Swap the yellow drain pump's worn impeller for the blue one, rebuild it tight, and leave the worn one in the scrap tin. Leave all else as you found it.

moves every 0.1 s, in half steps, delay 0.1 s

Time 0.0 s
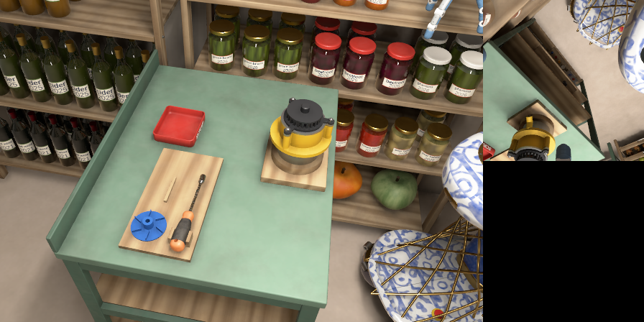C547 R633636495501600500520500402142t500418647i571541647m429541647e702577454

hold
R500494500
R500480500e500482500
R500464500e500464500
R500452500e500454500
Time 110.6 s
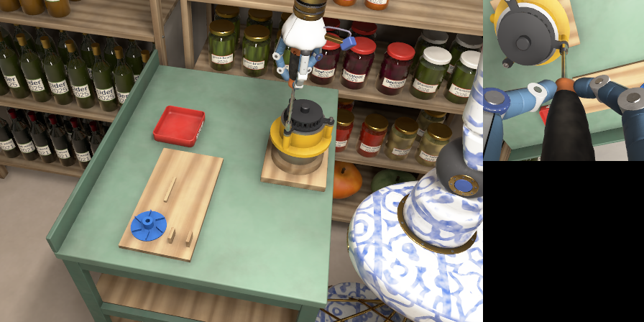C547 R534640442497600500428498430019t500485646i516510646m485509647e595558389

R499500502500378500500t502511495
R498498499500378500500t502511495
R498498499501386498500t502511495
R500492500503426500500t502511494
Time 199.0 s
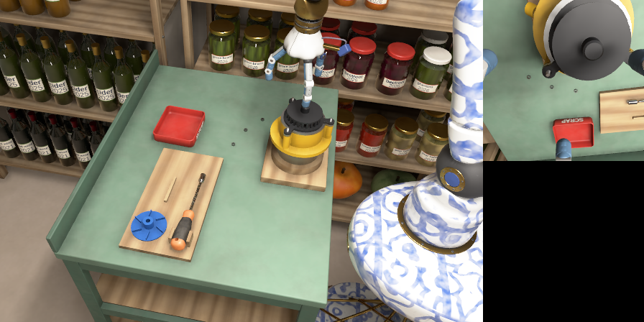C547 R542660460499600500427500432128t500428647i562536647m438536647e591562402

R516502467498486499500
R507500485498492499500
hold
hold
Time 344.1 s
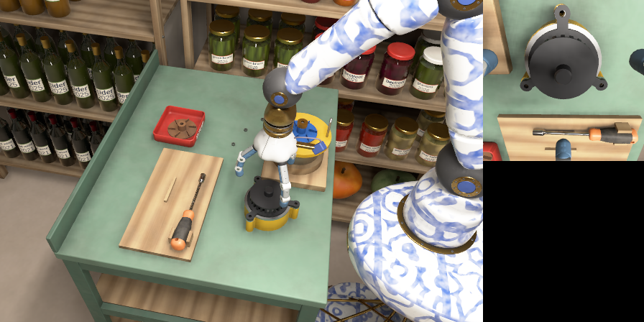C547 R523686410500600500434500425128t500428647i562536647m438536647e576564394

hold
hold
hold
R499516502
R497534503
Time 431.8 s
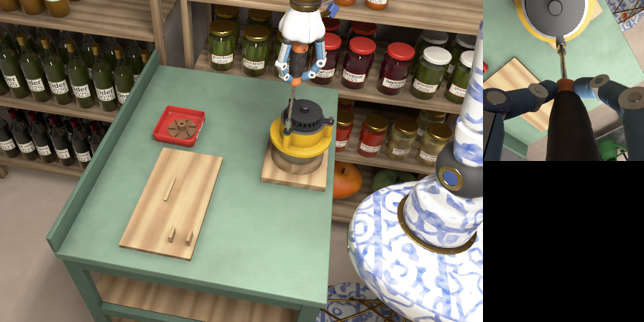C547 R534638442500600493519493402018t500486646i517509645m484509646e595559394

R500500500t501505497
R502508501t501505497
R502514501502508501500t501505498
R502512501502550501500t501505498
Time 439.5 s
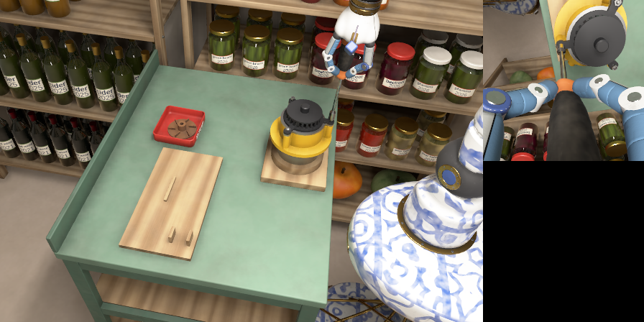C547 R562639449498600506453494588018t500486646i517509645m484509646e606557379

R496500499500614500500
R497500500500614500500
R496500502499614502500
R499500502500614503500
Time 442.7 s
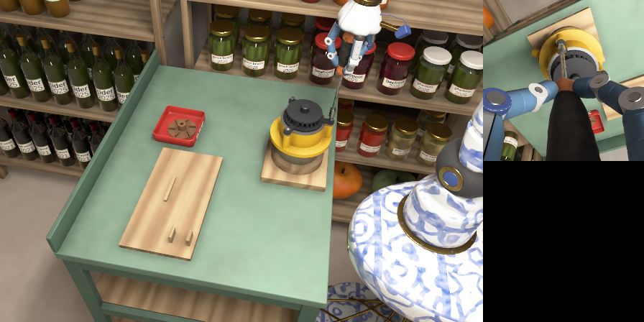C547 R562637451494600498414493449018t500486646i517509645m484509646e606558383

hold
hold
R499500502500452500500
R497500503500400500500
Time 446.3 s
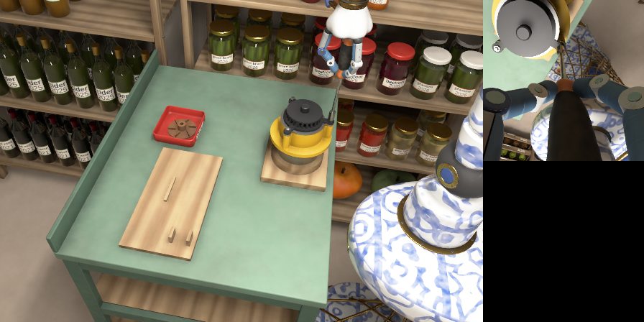C547 R561639450506600497596494471018t500485646i516509645m484509645e602558387

R500488497500456500500t501505498
R500492497500406500500t501505498
R500496497501382498500t501505498
R501498496501378498500t501506498
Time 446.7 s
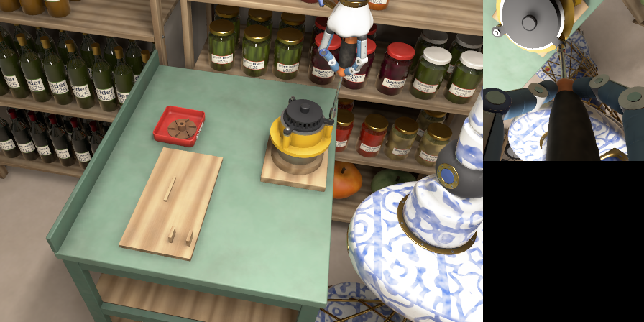C547 R561637450506600501597494525018t500485646i517509645m484509645e603558385

R503498497501378498500t501506498
R503498497500378500500t501505497
R504500498498376499500t501505497
R504500498500378497500t501505497m527493485
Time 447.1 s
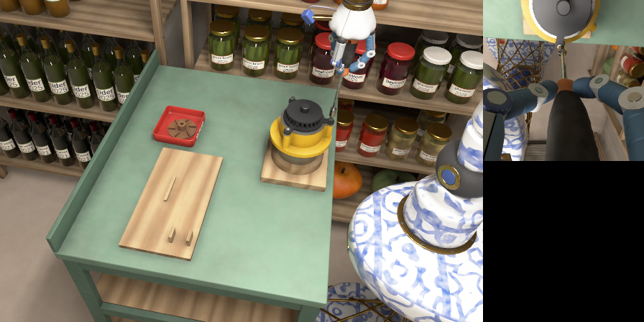C547 R561637449504600505541494591018t500486645i517509645m484509645e605557381

R503498500501378498500t501505498
R504498501500378500500t501505498e504500485
R504498501500378500500t501505498
R503500503500378497500t501505498
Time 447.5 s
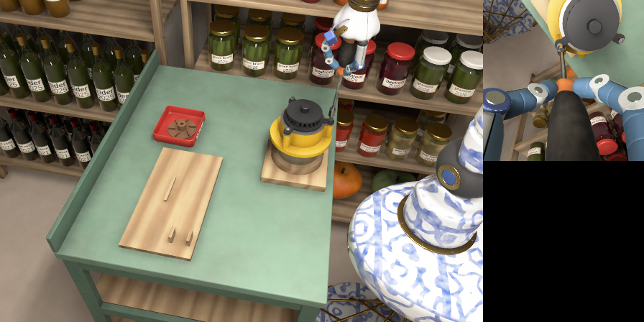C547 R562637450498600507455493589018t500486646i516509645m484509646e606558378

R503500503501376498500t501505498
R502500504501378498500
R502498504501378498500t501505497
R500498503500378497500t501505497
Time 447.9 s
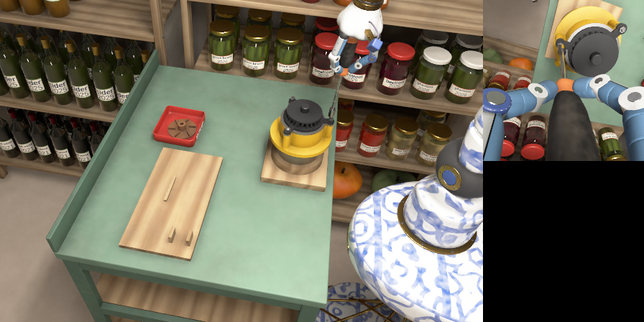C547 R562637450494600503402493521018t500486646i516509645m484509646e607557380

R500500503500378497500
R499500504501378498500t501505498
R497498503500376500500t501505498
R497498503500378500500t501505498
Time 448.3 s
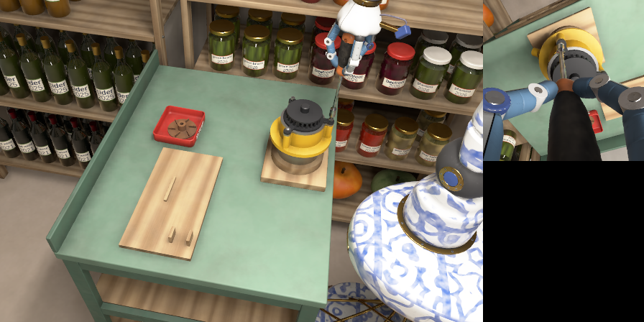C547 R562637451494600497423494437019t500485645i516509645m484509646e605558383

R497500503501378498500t501505498
R497500503501386498500t501505498
R497498500501426498500t501505498
R498500499500472500500t501505498
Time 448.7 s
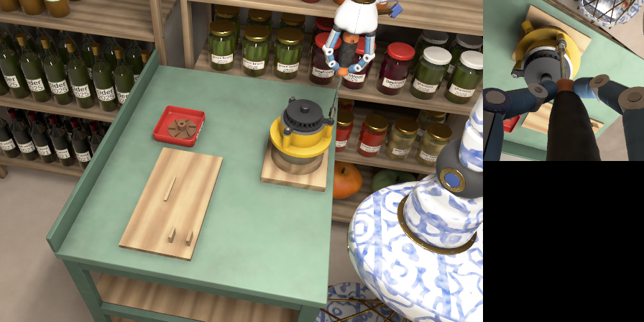C547 R561637451498600494487494401019t500485645i516509645m484509646e604558386

Rt501505498
Rt501505498
Rt501505498
R500506500
R502514501500508500500
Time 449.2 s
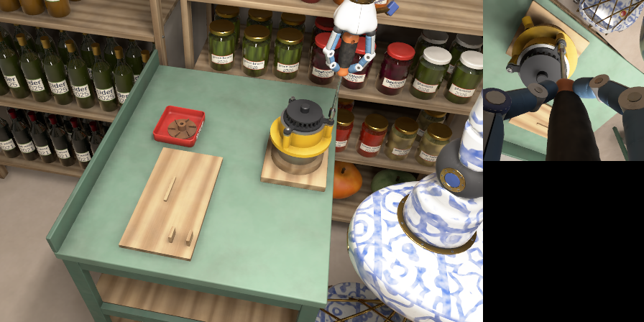C547 R561637451498600494489494401018t500486646i516509645m484509646e603558386

R503512500500550500500
R503504500500594500500
R504502498499618502500
R504502498499622502500
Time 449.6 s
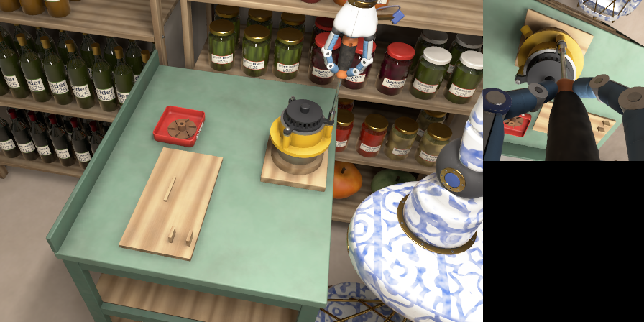C547 R562639451496600496447494415018t500486646i516509645m484509646e605558385

R503502497500624500500t501505498
R501502496500624500500t501505498
R498502496499624502500
R498502496499624502500t501505498
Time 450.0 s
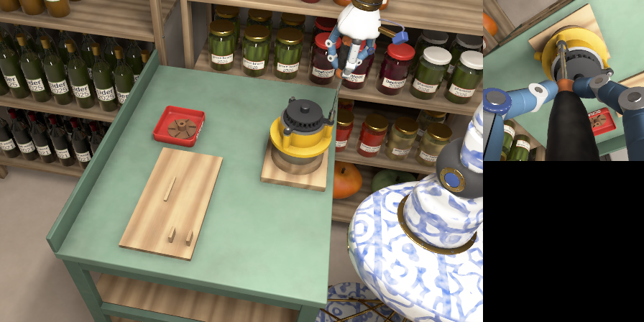C547 R562639450494600501401494489018t500486646i516509645m484509646e607557381

R500502497499624502500e497500485
R498502496500624500500
R497502497500624500500
R497502497499622502500
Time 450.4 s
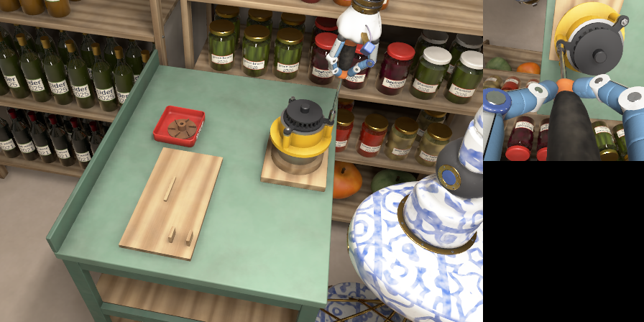C547 R562639450497600506429494570018t500486646i516509645m484509646e606558379

R496502499500624503500t501505498
R496502499500624500500t501505498
R496502499499624502500
R496502502499622502500
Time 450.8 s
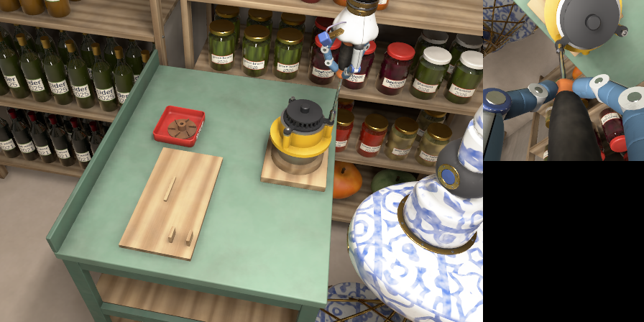C547 R562639449502600506510493599018t500486646i516509645m484509646e605558381

R496502502500624500500t501505498
R495502503500624500500
R497502503500624503500
R497502503500622503500
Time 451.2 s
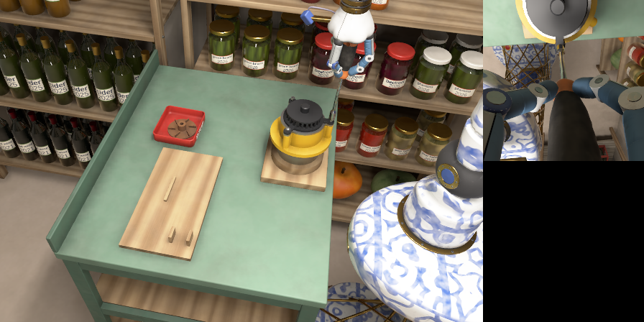C547 R561639450506600502584493554018t500486646i516509645m484509646e603558384

R499504504500624500500
R499502504500616500500t501505497
R500494503500574500500t501505498
R500488500500520500500t501505498
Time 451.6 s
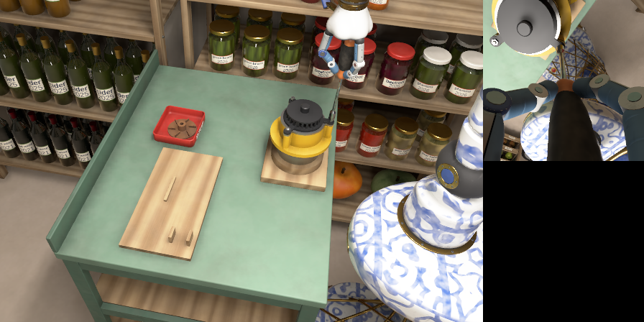C547 R561639450506600497596494474018t500486645i516509645m484509646e602558387

R500488497500456500500t501505498
R500492497500406500500t501505497
R500496497500382500500t501505497
R501498496501378498500
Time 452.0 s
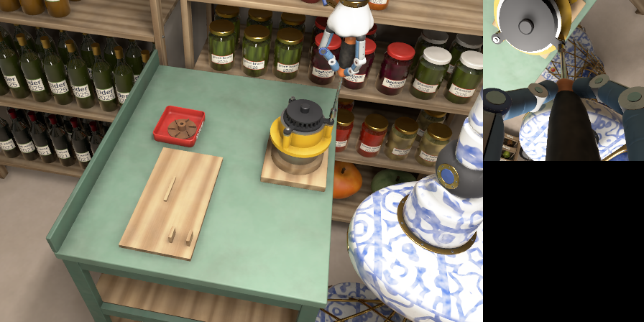C547 R561637450506600500599494514018t500486645i516509645m484509646e603558385

R503500497501378498500t501505498
R503500497500378500500t501505498
R504498498498378499500t501505498
R504498498501378498500t501505498
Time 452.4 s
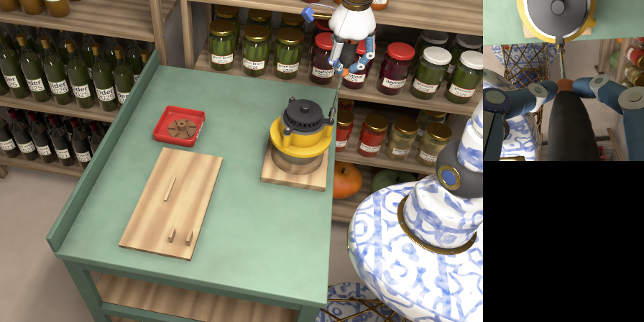C547 R561638450504600505551494586019t500485645i516509645m484509646e605558381

R503498500501378498500t501505498
R503498500500376500500t501505498e503500487
R504500501498376499500t501505498
R503500503500378497500
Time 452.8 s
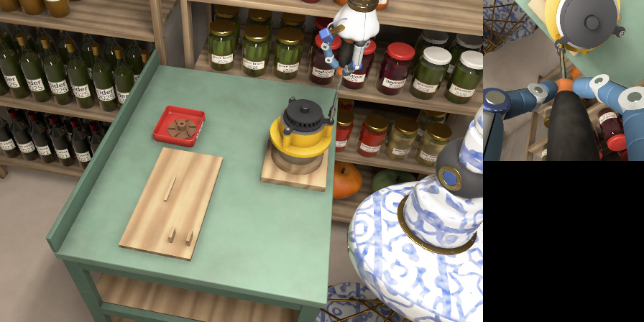C547 R562637450499600507465493593019t500485645i516509645m484509646e606558379

R503498503501378498500
R502498504500378500500
R502500504501376498500
R501500506501378498500
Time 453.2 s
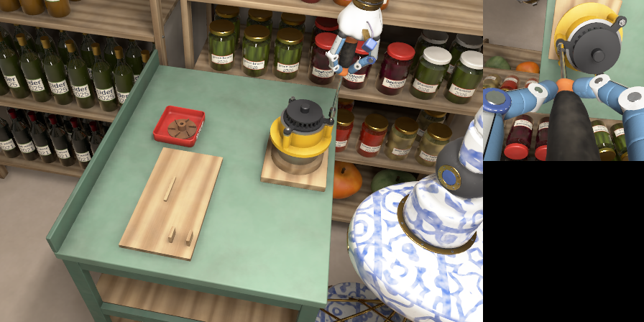C547 R562637450494600503405493531019t500486646i516509645m484509646e607557380

R500500503501378498500
R499498504500378497500
R497498503500378497500
R497500503500378500500
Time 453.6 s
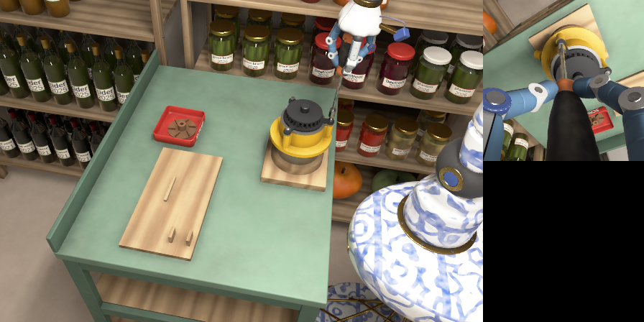C547 R562637451495600498416494446019t500486646i516509645m484509646e605558384

R496500502500378500500
R497498500500384500500
R497500500500426500500
R500500500
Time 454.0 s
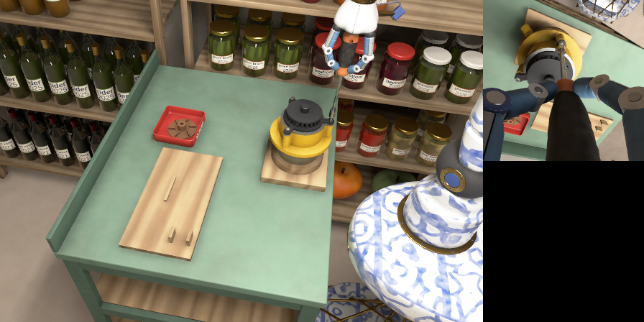C547 R561637451498600494484493401019t500486646i516509645m484509646e603558386

hold
hold
R500508500
R500516500502508501500
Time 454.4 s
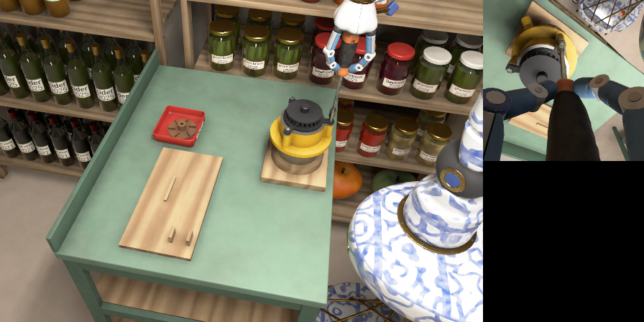C547 R562638451498600494489493401019t500486646i516509645m484509646e603558386

R501512498502548501500
R504502498500594500500
R504502498500618500500t501505498
R501502498499624502500t501505498
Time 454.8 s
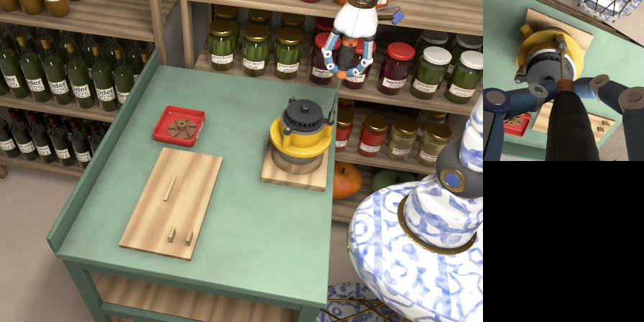C547 R562639451496600496447494415018t500486646i516509645m484509646e605558384

R503502497499624502500t501505498
R501502496499624502500t501505498
R501502496500622500500t501505498
R498502496500622500500t501505498
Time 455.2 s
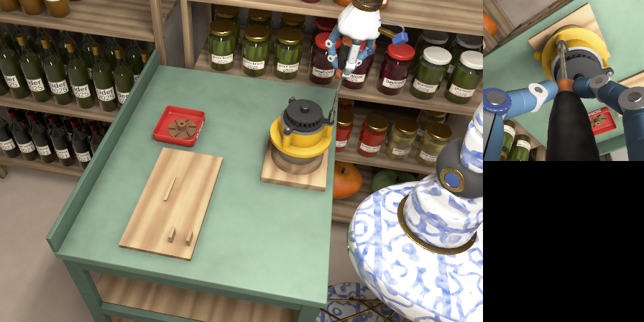C547 R562639450493600501401494489018t500486646i516509645m484509646e607557381

R498502496499622502500t501505498
R498502496499624502500t501505498
R497502497500624500500t501505498e491500492
R496502499500624500500t501505498
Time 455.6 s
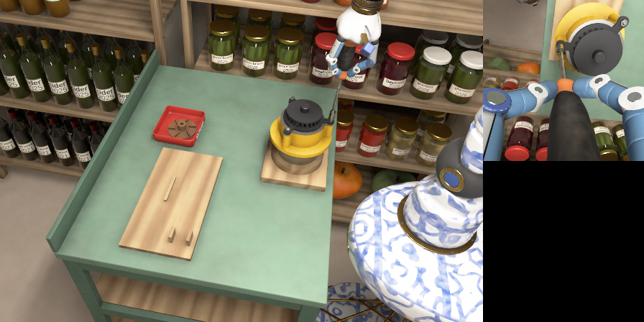C547 R562639450497600506429494570018t500486646i516509645m484509646e607557379

R496502499499622502500t501505498
R496502499500622503500t501505498
R496502499499622502500t501505498
R494502501499622502500t501505498
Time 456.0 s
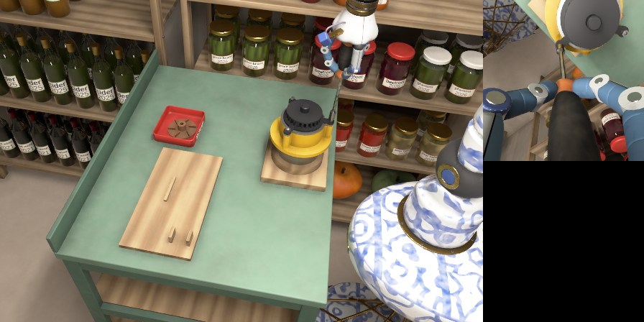C547 R562639449502600507511493599018t500486646i516509645m484509646e605558381

R496502502500624500500t501505498
R497502503500624500500t501505498
R497502503499622502500t501505498
R497502503500622503500t501505498
